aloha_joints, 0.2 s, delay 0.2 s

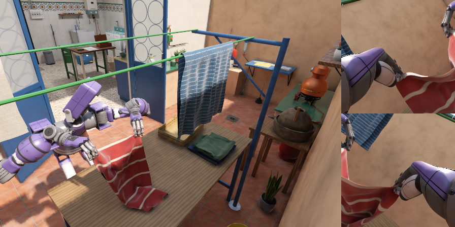R joints 131 50 -56 118 56 -65 47, 582 -90 341, 60 27 -76, 69 31 65, 0, tips 18 49 121, 23 57 125, 4 53 124, -12 51 122. L joints 131 62 -57 115 68 -55 35, 585 160 341, 58 -29 -76, -68 33 -65, 0, tips 17 -47 122, 22 -57 125, 5 -51 123, -13 -50 121. Torso joints 262. Base. Camera 1333 -347 995, -60 62 -50, 70 71 4
[2.281, 1.075, -0.987, 2.004, 1.194, -0.961, 0.615, 0.00, 0.017, -0.047, 0.122, 0.022, -0.057, 0.125, 0.005, -0.051, 0.123, -0.013, -0.050, 0.121, 2.282, 0.868, -0.977, 2.056, 0.972, -1.135, 0.821, 0.00, 0.018, 0.049, 0.121, 0.023, 0.057, 0.125, 0.004, 0.053, 0.124, -0.012, 0.051, 0.122, 0.262, 0.000, 0.000, 0.000]

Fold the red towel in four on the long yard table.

[2.397, 0.997, -0.952, 1.985, 1.071, -1.067, 0.740, 0.00, 0.020, -0.078, 0.102, 0.019, -0.033, 0.114, 0.005, -0.045, 0.120, -0.013, -0.050, 0.121, 2.371, 0.839, -0.939, 1.955, 0.985, -1.091, 0.775, 0.00, 0.021, 0.077, 0.103, 0.019, 0.033, 0.114, 0.005, 0.045, 0.119, -0.012, 0.051, 0.122, 0.263, 0.000, 0.000, 0.000]
